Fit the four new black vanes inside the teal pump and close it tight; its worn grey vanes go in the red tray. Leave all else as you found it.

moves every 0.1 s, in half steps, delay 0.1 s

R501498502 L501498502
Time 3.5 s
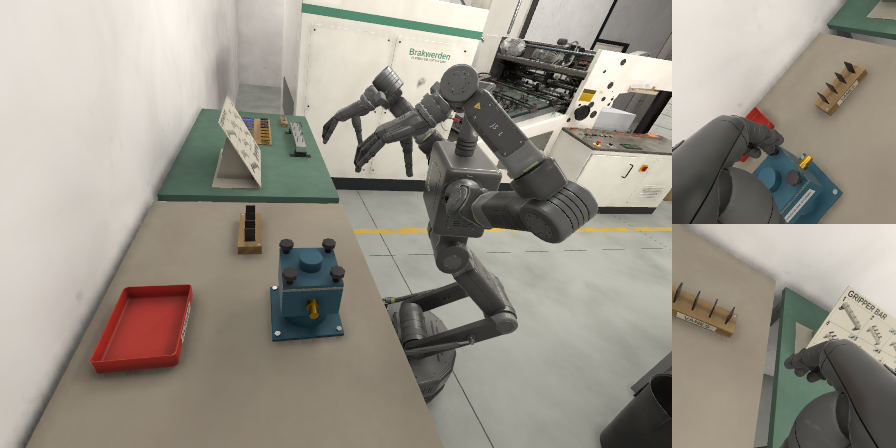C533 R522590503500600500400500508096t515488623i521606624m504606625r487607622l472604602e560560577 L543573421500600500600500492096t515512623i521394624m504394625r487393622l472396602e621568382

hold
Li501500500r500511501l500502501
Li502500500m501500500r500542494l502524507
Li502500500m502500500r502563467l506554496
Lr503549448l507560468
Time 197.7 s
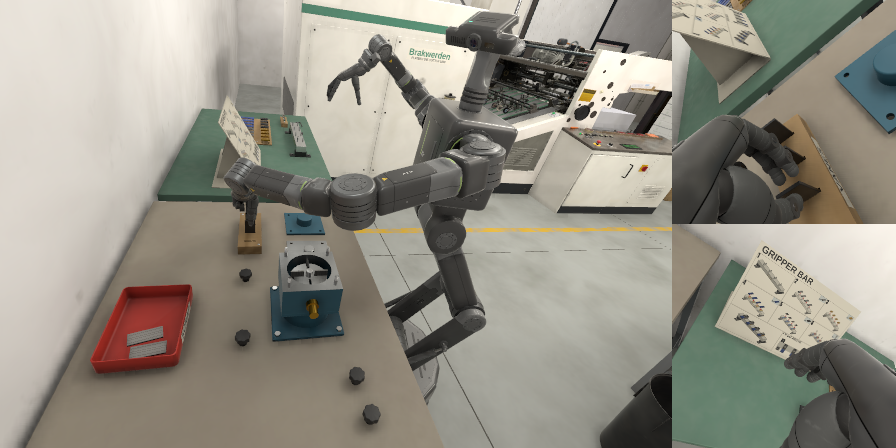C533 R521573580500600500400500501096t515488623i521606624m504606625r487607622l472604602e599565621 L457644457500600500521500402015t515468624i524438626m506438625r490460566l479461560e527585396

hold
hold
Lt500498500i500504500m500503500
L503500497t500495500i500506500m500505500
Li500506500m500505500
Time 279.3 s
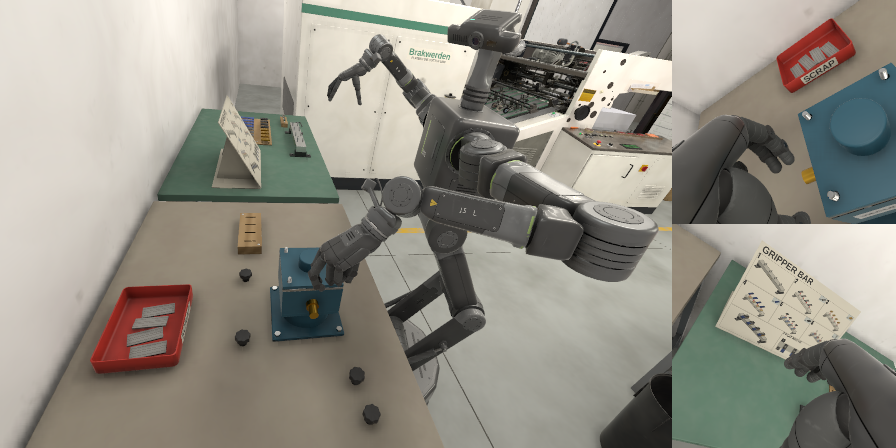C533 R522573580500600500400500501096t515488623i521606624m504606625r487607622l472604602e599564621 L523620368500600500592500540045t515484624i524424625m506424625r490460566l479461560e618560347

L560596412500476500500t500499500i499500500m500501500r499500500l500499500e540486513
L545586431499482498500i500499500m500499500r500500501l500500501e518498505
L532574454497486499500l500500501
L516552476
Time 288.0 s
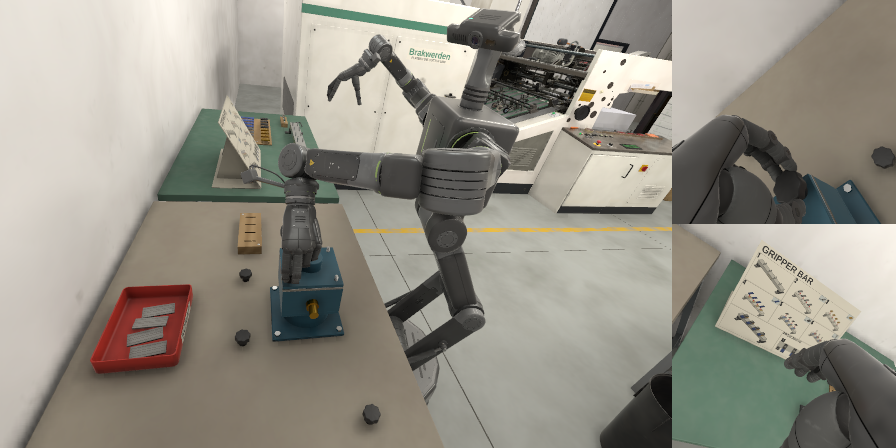C533 R521573580500600500400500501096t515488623i521606624m504606625r487607622l472604602e600564621 L498617374500600500494500600024t516473624i523434625m506434625r490458556l478458551e558550359

L502504499500622500500
L502502499500618500500
L502502499500614500500
L502502499500606500500
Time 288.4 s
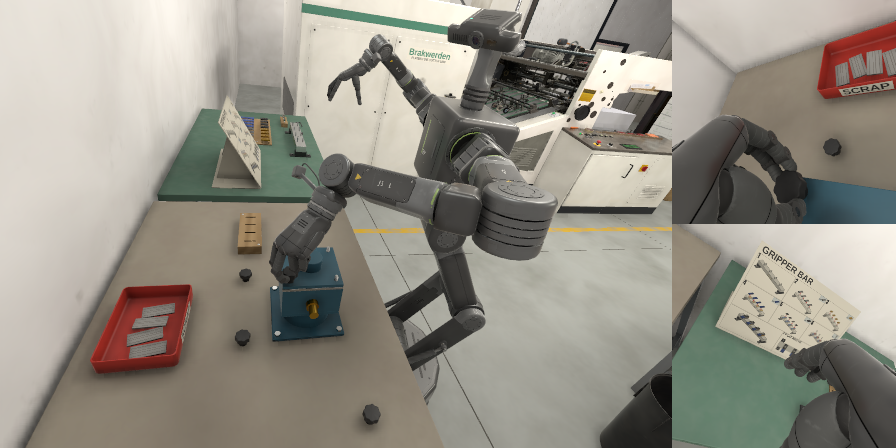C533 R521573580500600500400500501096t515488623i521606624m504606625r487607622l472604602e600564621 L498618374500600500574500568024t516473624i523434625m506434625r490458556l478458551e579558348

L502502499500596500500
L502502499500590500500
L500502500501586502500t499479493i499512496r500499500
L500502500501582502500
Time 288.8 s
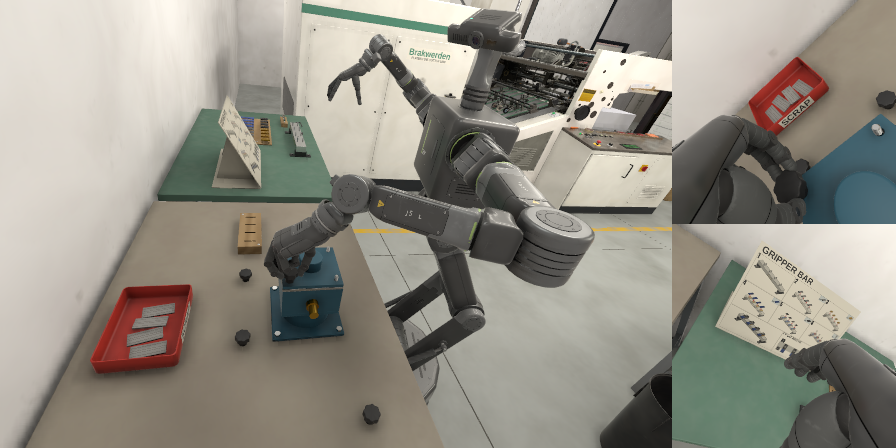C533 R521573580500600500400500501096t515488623i521606624m504606625r487607622l472604602e600564621 L498618374500600499600500504024t516472624i523434625m506434625r490458556l478458551e594565345

L500502500500582500500
L499502498500580500500
L499502498502580499500
L499502498502584499500
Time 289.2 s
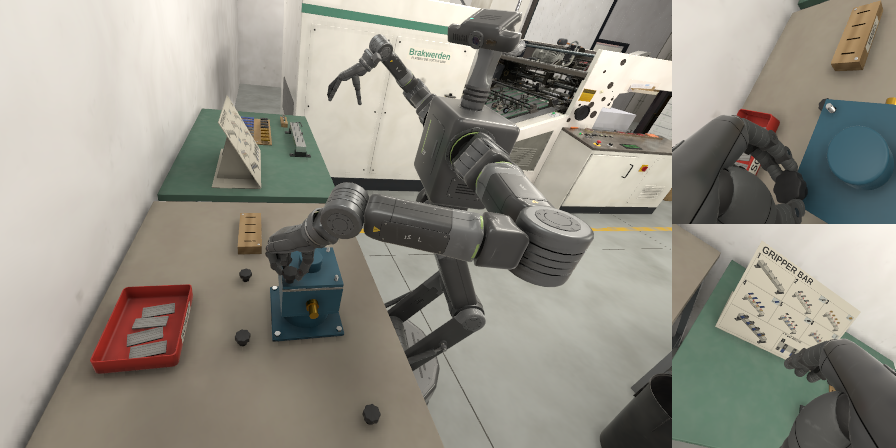C533 R521573580500600500400500501096t515488623i521606624m504606625r487607622l472604602e600564621 L498618374500600499585500447023t515472624i524435625m506434625r490457556l478458551e594565345

L499502498500594500500
L500502500500602500500
L500502500499610498500
L500502500499618498500
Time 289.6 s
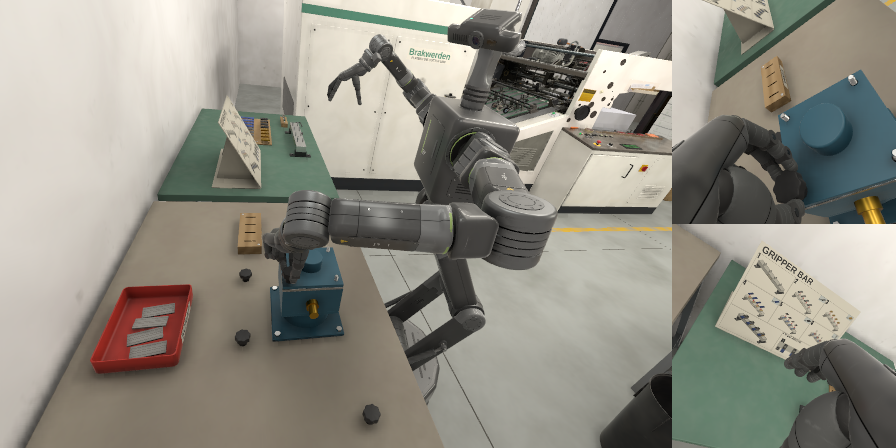C533 R521573580500600500400500501096t515488623i521606624m504606625r487607622l472604602e600564621 L498618374499600500530500405023t515472624i524435625m506434625r490457556l478458551e580561348

L500502500502622499500
L500502500501620497500e394492556
L500502500499620498500t502479494i498511497e405484559
L501502502497616499500t501483496i498509498m500508497
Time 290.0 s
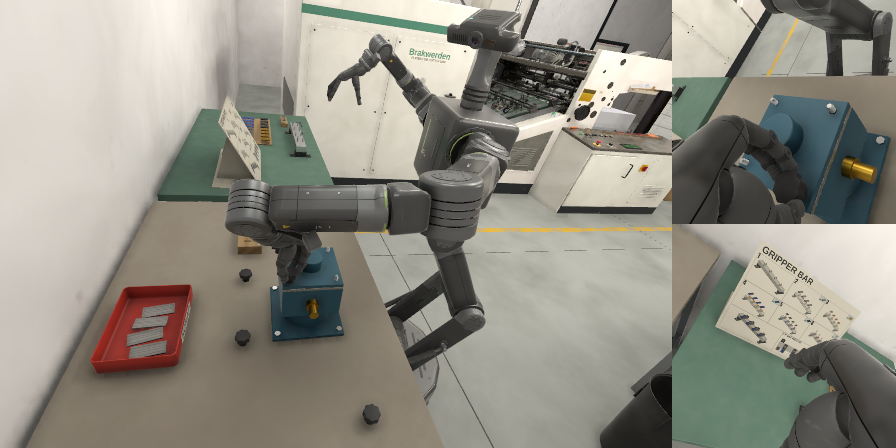C533 R521573580500600500400500501096t515488623i521606624m504606625r487607622l472604602e599564621 L498618374499600500445500416023t514473624i524435625m506434625r490457556l478458551e558559357

L501502502499582498500t500493499i499503499m500503499
L501502502499540498500t499500500i501500500m500499500e479492519
L500502500500510500500t499500500i500499500
L502502499500490500500t499501499i500498500m500498500
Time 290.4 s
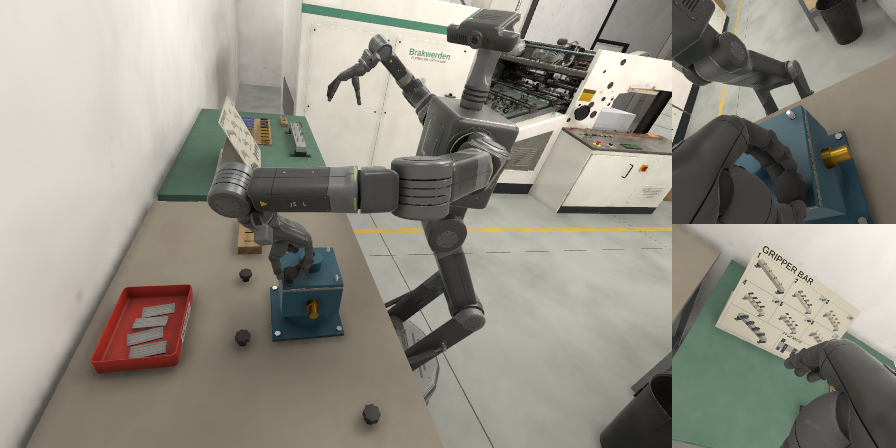C533 R521573580500600500400500501096t515488623i521606624m504606625r487607622l472604602e600564621 L498618374500600500412500452026t515475625i524434625m506433625r490457556l478458551e548557365

L502500499500448500500t499501499i500498500m500497500
L500500500500406500500t500504499i500495500m500495500r500500501l500500501
L502500499500384500500t500504500r500502503l500501503e574504449
L504498499500380500500r500503504l501503504
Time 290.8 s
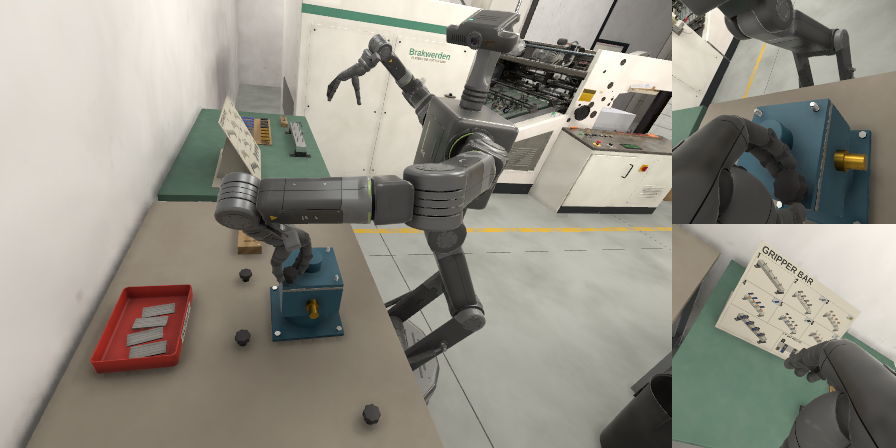C533 R521573580500600500400500501096t515488623i521606624m504606625r487607622l472604602e599564621 L497618374500600499444499417033t515478624i524430625m506429625r490457557l478458551e553558361

L502496499503380501500t500501500r500503504l500501504
L503496501503380501500m501500500r500501506l500501502
L501496502501386502500l500500502
L499494503501394502500
